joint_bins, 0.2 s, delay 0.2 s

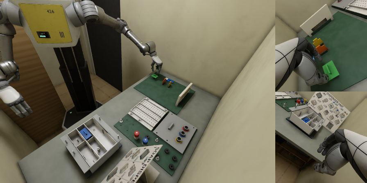R joints 9 19 -25 131 25 -86 2, 505 -122 178, 7 6 -100, 76 64 9, 33, tips 14 26 135, 25 75 135, 6 76 135, -11 76 131. L joints -56 41 33 105 54 -37 11, 100 754 94, 0 0 -100, -80 -61 0, 27, tips 14 -21 134, 16 -81 136, 7 -47 80, -11 -44 71. Torso joints 880. Base. Camera 1049 341 752, -71 19 -67, 21 98 6

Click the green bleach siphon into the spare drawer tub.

128 128 128 128 128 128 128 82 128 128 128 128 128 128 128 128 128 128 128 128 129 128 127 127 128 128 128 66 128 128 128 128 128 128 128 128 128 128 128 128 128 128 128 128
